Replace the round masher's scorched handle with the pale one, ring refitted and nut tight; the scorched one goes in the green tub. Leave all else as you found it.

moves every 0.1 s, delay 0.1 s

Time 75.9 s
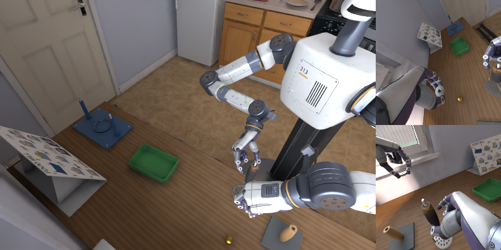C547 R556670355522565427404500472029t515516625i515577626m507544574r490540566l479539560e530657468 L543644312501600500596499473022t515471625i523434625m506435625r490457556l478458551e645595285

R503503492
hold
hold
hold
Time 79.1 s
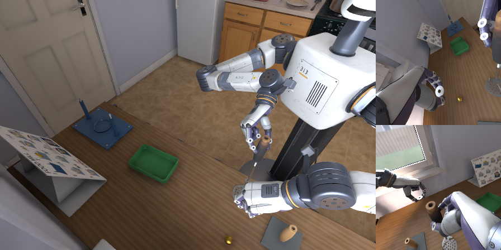C547 R555631353522566428404499471015t515526624i515566625m507545563r490541557l478541551e522635455 L543644311501600500596500473023t515472624i523434624m507435625r490457556l478458551e645594285

R462508513513494511500i502486496r500501499l500501499e492484527
R459513514514493511500e494487528
R459514514513493511500e495487529
R460514514513493511500
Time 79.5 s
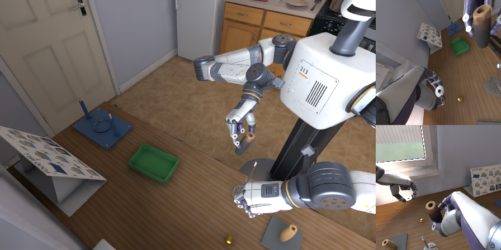C547 R539635359516581444408492462015t515526624i515566625m507545563r490542556l478542550e519628467 L543644312501600500596500473023t515472624i523434625m507434625r490457556l478458551e645594285

R461515514514494511500
R461515513514494512500
R460516513513493512500
R462518513513493511500
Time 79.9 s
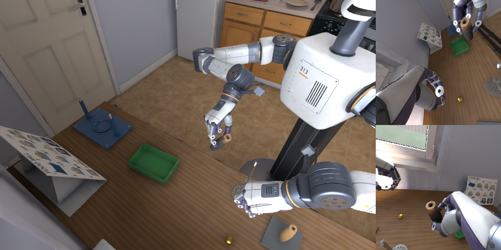C547 R522642366506593463415486450015t515526624i515566625m507545563r490542556l478542550e519625475 L543644312500600500596500473023t515472624i523434625m507434625r490457556l478458551e645594285

R463520513513494511500
R464521512514494512500
R465523512514493512500
R466525512514493512500e500497505
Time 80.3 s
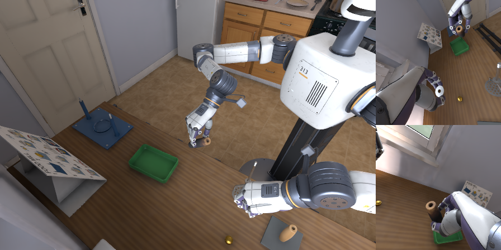C547 R505651373493598483423484439015t515526624i515566625m507545563r490542556l478542550e519623478 L543644312501600500596500473023t515472624i523434625m507434625r490457556l478458551e645594285

R467527511513494511500e500498503
R468528511513494511500e500500501
R468530511513493512500
R468530511513493512500
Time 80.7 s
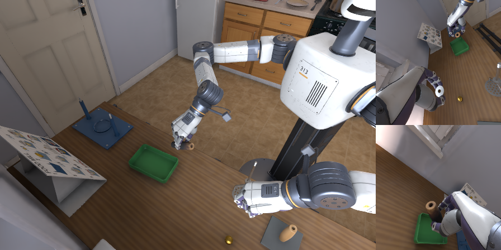C547 R490663378478597502432486428015t515526624i515566625m507545563r490542556l478542550e519623479 L543644312501600500596500473023t515472624i523434625m507434625r490457556l478458551e645594285

R469530511513494511500
R468530511514494512500
R468531511514493512500
R469531511513493511500
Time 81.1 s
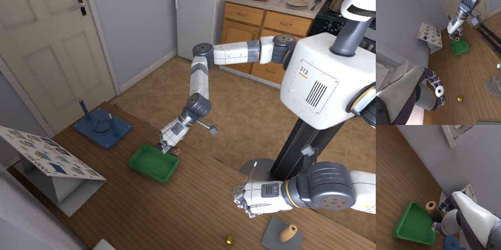C547 R476676384461590519442491419015t515526624i515566625m507545563r490542556l478542550e519626477 L543644312501600500596500473023t515472624i523434625m507434625r490457556l478458551e645594285

R470531511513493511500e501506494
R469531511513493512500e501506491 L500500500
R476523508510495509500
R489511504505498504500
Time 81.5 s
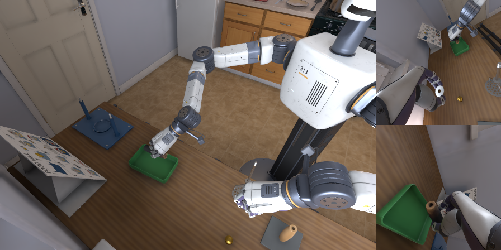C547 R462689390445578531451500413015t515526624i515566625m507545563r490542556l478542550e519629473 L543644312501600500596500473023t515472624i523434625m507434625r490457556l478458551e645594285

R498502501
hold
hold
hold
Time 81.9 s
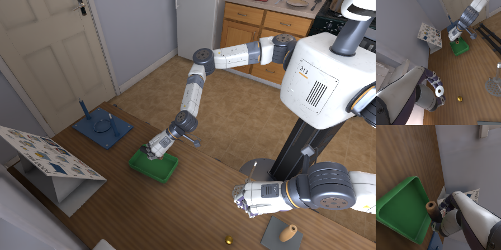C547 R460690390443576532452501412015t515526624i515566625m507545563r490542556l478542550e520629473 L543644311500600500596500473023t515472624i523434625m507434625r490457556l478458551e645594285

R500513500499500500500
R500526500
R500530500
R500525499
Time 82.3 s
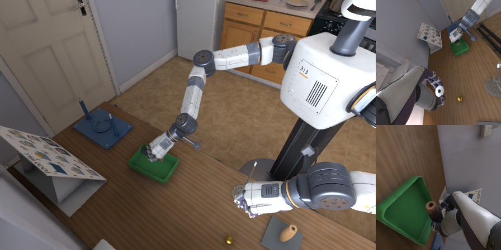C547 R460697390443576531452500412015t515526624i515566625m507545563r490542556l478542550e521634472 L543644311501600500596500473023t515472624i523434625m507434625r490457556l478458551e645594285

R501521500
R501517500
R500515500e501504495
R500513500e501504496
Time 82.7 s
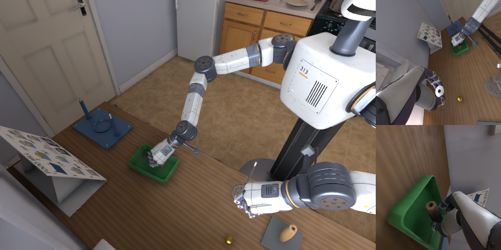C547 R461706390443576531452500412015t515526624i515566625m507545563r490542556l478542550e522638470 L543644311501600500596500473023t515472624i523434625m507434625r490457556l478458551e645594285

R500508500
Lt502490498m499506498
R500500500
hold
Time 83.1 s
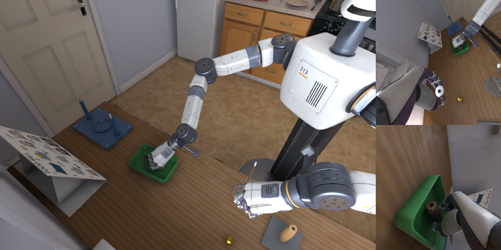C547 R460709390443576531452500412015t515526624i515566625m507545563r490542556l478542550e522639469 L543644311501600500596500473023t516472624i523434625m506435625r490457556l478458551e645594285

Rt501511498i501490498
Rt500504499i500497499
Rt500499500i500501500
Rt500497500i500503500
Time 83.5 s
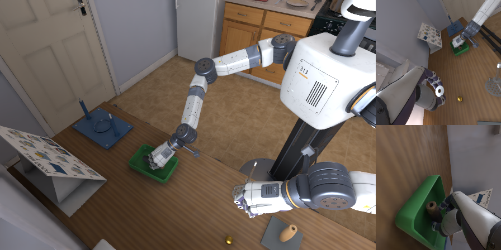C547 R461709390443576531452500412016t515525624i515567625m507545563r490542556l478542550e522639469 L543644311500600500596500473022t516472624i523434625m506435625r490457556l478458551e645594285

Rt500495500i500505500 Lt499490498i500505499
Rt500493500i500507500m500499505r500500503l500499503
Rt500495500m500499506r500499503
Rm500500506r500498507l501498506
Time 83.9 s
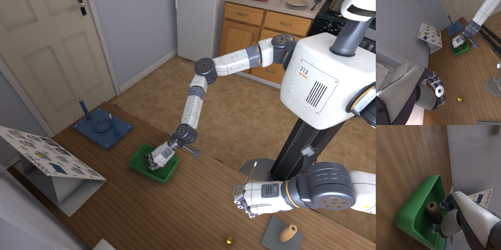C547 R460709390443576531452500412025t514519624i515574625m507544565r490542557l478541552e522639469 L543644311501600500596500473022t515472625i524434625m506435625r490457556l478458551e645594285

R500498500m499500506r500500504l501499503
R500486500m499500505r500499503
R500473500r500500502l500500502
R502466500t500501500m500500502
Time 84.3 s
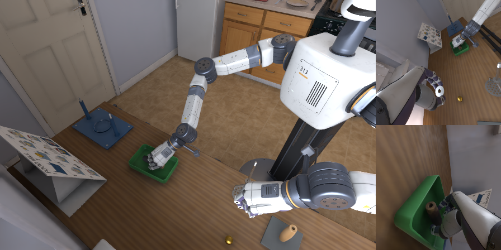C547 R460705390443576531452500412027t514518624i515576625m506544573r490541563l479540556e521636471 L543644311501600500596500473022t515472625i524434625m506435625r490457556l478458551e645594285

R507466499499500499500r500500502
R516464497496501497500r500500502l500500502e496482512
R525462496493503494500e496480512
R532461495492505493500
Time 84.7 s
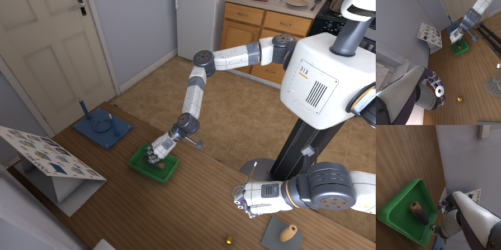C547 R465690389445579528451497413026t515518624i515576625m506544574r490541565l478539559e520629476 L543644311501600500596500473022t515472625i524434625m506435625r490457556l478458551e645594285

R535462495491505492500
R536463495491504492500
R536462494491504492500
R536463494491505492500
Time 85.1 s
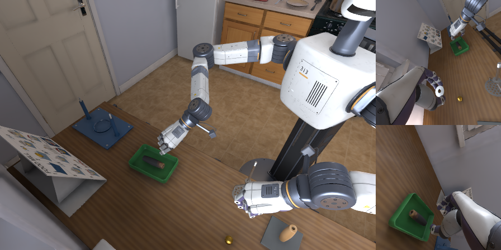C547 R481674386456587520445491417026t515519624i515576625m506544574r490541566l478539559e519624480 L543644311500600500596500473022t515472625i524434625m506435625r490457556l478458551e645594285

R537462494491505492500e498485502
R537462493491505492500
R536463494491505492500
R537462494491504491500
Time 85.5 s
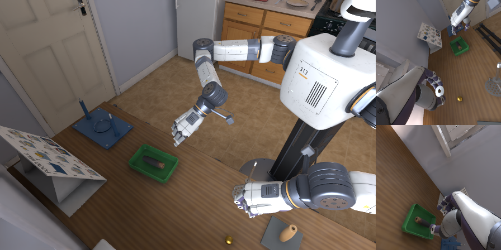C547 R497658383467594510438487423026t515519624i515576625m506544574r490541566l478539559e519619480 L543644311501600500596500473022t515472625i524434625m506435625r490457556l478458551e645595285

R536464494491504492500
R537465492491504492500
R539467491491505492500
R541471489491505491500e498487483
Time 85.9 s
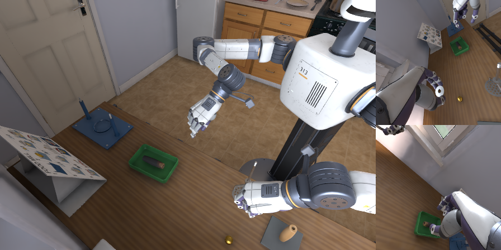C547 R513642380478598498432483429026t515519624i515576625m506544574r490541566l478539559e518615476 L543644312501600500596500473022t515472625i524434625m506435625r490457556l478458551e645595285

R543475487491504491500e499489479
R544480484490504492500
R545486481490505492500
R545492479491505492500
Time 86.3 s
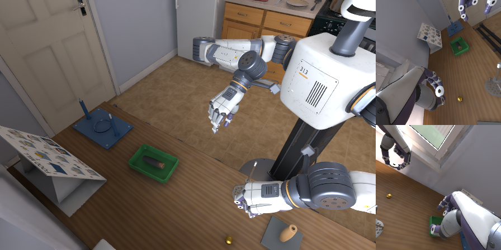C547 R532632373489598484425482436026t515519624i515576625m506544574r490541566l478539559e518612465 L543644312501600500596500473022t515472625i524434625m506435625r490457556l478458551e645594285

R546496477491504492500
R546500477491504492500
R545502477491504492500e510501460
R544507475490504492500e510491465
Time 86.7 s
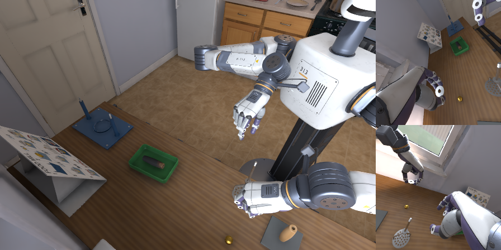C547 R553631362499596471419483444026t515519624i515576625m506544574r490541566l478539559e520613448 L543644311501600500596499473022t515472625i524434625m506435625r490457556l478458551e645595285

R541513474489505491500e510484470
R536523474489505491500e510500471
R529532474489505491500e512523473
R522540476489505490500e511536480
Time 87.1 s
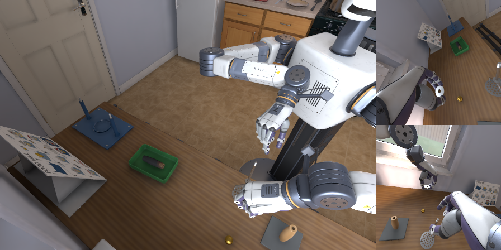C547 R570638350508589456413485453026t515519624i515576625m506544574r490541566l478539559e525614435 L543644311501600500596500473022t515472625i524434625m506435625r490457556l478458551e645595285

R515544478490505491500e509538488
R510547479490504492500e511547494
R507549480490504492500e512552500
R506549481491504492500e513547502
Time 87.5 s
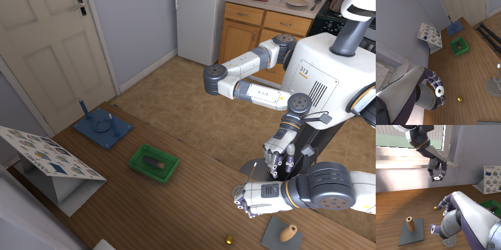C547 R576657340516580442408490461026t515519624i515576625m506544574r490541566l478539559e530633431 L543644311501600500596500473022t515472625i524434625m506435625r490457556l478458551e645594285

R506550481491505493500e515541501
R506550480490505493500e517539501
R506550480490504493500e519539503
R505549481491504493500
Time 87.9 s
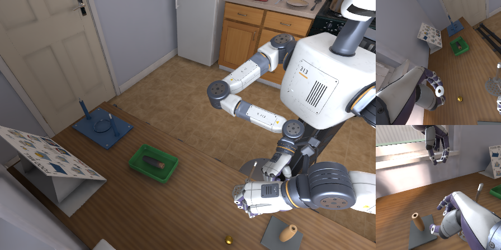C547 R579678331520569431405495468026t515519624i515576625m506544574r490541566l478539559e537650432 L543644311501600500596500473022t515472625i524434625m506435625r490457556l478458551e645594285

R505546482491504493500e527545508
R503530489494503495500e521533508
R500511497e509514504
hold
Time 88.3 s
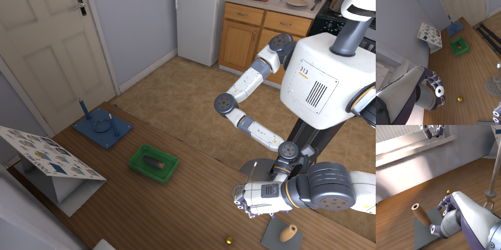C547 R581693324522560423404500473026t515519624i515576625m506544574r490541566l478539559e545663434 L543644311501600500596500473022t515472625i524434625m506435625r490457556l478458551e645594285

hold
hold
hold
R502503490t500498500i500501500e509507496
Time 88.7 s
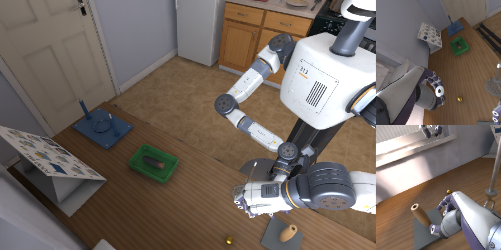C547 R581693324522560423404500473026t515519624i515576625m506544574r490541566l478539559e545663434 L543644311501600500596500473022t515472625i524434625m506435625r490457556l478458551e645594285

R504506482e518513492
R506506480i500501500e522516492
R504505482e522515494
R504505484e521514495
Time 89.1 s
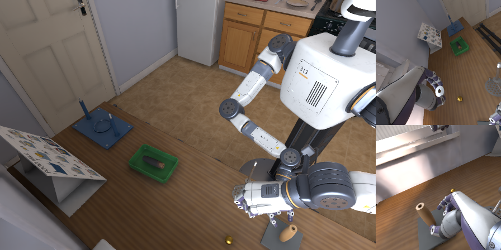C547 R582695316522560423404500473029t514517624i515577625m506544574r490541566l478539559e553669431 L543644311501600500596500473022t515472625i524434625m506435625r490457556l478458551e645594285

R504505486500500500500e520512495
R504505487e516507493
R504505487
R502503492
